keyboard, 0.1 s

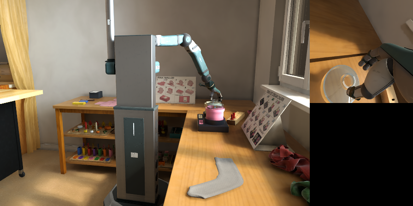R 501 376 1987, 0 100 0, 90 0 44, 56, tips 15 11 124, 21 82 125, 4 82 125. Base. Camera 1224, 0 19 98, 100 1 0

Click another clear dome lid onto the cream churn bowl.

> f8
